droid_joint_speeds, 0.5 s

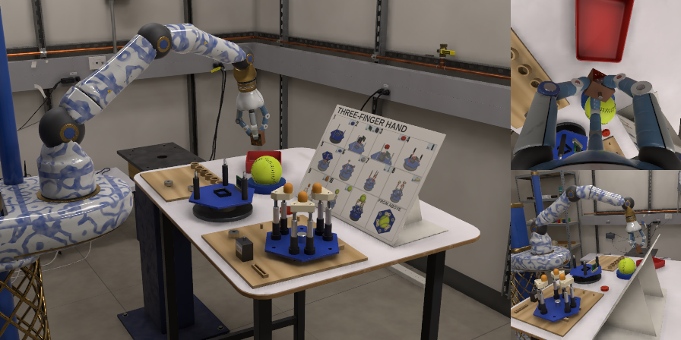R joints -10 48 9 62 -7 58 71, 682 159 149, 20 6 -98, 59 -80 7, 25, tips 0 -19 145, 19 10 145, -20 10 145. Torso joints 562. Base. Camera -172 -1566 650, 42 85 -31, 89 -45 -1

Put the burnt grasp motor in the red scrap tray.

[-0.21, 0.66, 0.02, -1.04, -0.10, 0.26, -0.25, 0.93, 0.000, 0.000, 0.000, 0.000, 0.000, 0.000, 0.000, 0.000, 0.000, 0.000, 0.000, 0.000, 0.000]
